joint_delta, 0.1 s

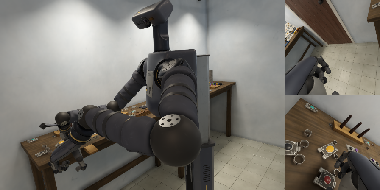R joints 41 19 -40 73 1 -107 102, 598 -275 29, 0 0 -100, 18 -98 0, 30, tips 16 16 107, 16 79 108, 6 43 74, -10 40 66, -21 39 59. L joints 58 67 -71 128 44 -65 55, 470 230 152, 0 0 -100, -98 20 0, 29, tips 16 -17 107, 17 -77 108, 6 -44 74, -10 -40 66, -22 -39 59. Torso joints 781. Base. Camera 306 827 521, -17 -96 -22, -98 20 -9

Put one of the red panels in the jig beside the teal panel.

R496497498489497512504500t500500500i500500500m500500500r500500500l500500500 L500500500500500500500499t500500500i500501500m500500499r500500500l501500499 B500500500
